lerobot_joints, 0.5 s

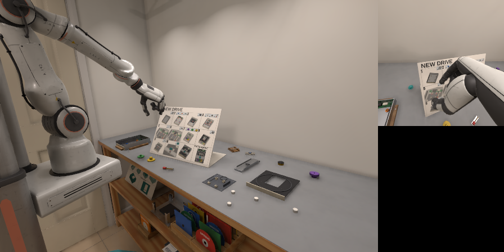R joints -1 -20 140 -33 24 68, 531 13 252, 26 32 -91, 74 -67 -2, 32, tips 21 30 177, 21 103 178, 9 62 106, -14 57 94, -30 55 85. Torso joints 517. Base. Camera -264 -755 419, 81 54 -23, 54 -84 -7
{"j1.pos": -1.1, "j2.pos": -20.0, "j3.pos": 139.8, "j4.pos": -32.9, "j5.pos": 24.1, "j6.pos": 67.6, "grip.pos": 23, "thumb_x.pos": 21.0, "thumb_y.pos": 29.8, "thumb_z.pos": 176.5, "index_x.pos": 21.4, "index_y.pos": 103.4, "index_z.pos": 178.1, "middle_x.pos": 9.1, "middle_y.pos": 62.0, "middle_z.pos": 105.6, "ring_x.pos": -14.1, "ring_y.pos": 57.0, "ring_z.pos": 93.7, "little_x.pos": -30.2, "little_y.pos": 55.3, "little_z.pos": 84.7, "t1.pos": 517.5, "forward.pos": 0.0, "left.pos": 0.0, "turn_left.pos": 0.0}

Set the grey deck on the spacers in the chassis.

{"j1.pos": 8.2, "j2.pos": -21.4, "j3.pos": 140.4, "j4.pos": -2.5, "j5.pos": 21.6, "j6.pos": 28.2, "grip.pos": 23, "thumb_x.pos": 21.2, "thumb_y.pos": 30.0, "thumb_z.pos": 176.6, "index_x.pos": 21.3, "index_y.pos": 102.6, "index_z.pos": 178.0, "middle_x.pos": 9.1, "middle_y.pos": 62.1, "middle_z.pos": 105.7, "ring_x.pos": -14.2, "ring_y.pos": 57.0, "ring_z.pos": 93.7, "little_x.pos": -29.9, "little_y.pos": 55.5, "little_z.pos": 84.5, "t1.pos": 517.5, "forward.pos": 0.0, "left.pos": -0.2, "turn_left.pos": 0.0}
